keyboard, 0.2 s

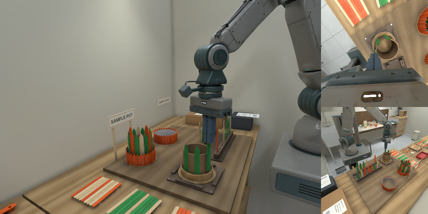R 132 206 502, -1 100 0, -59 0 81, 1. Camera 363, -1 21 98, 100 4 0

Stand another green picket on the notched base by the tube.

> a1 f2 w1 x1
